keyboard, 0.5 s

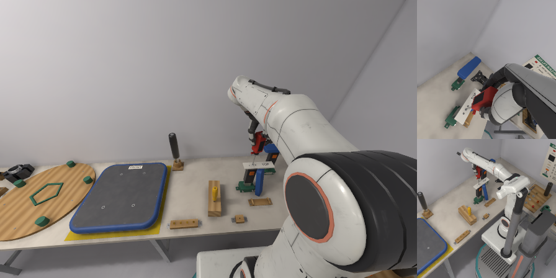R 246 425 525, 0 100 -1, 99 0 17, 35, tips 14 39 176, 34 93 177, 9 97 178, -15 61 80, -31 60 72. Base. Camera 1566, 0 62 79, 100 0 0

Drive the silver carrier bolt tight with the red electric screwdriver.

> f3 x15 thumb 4 2 -1 index 0 1 0
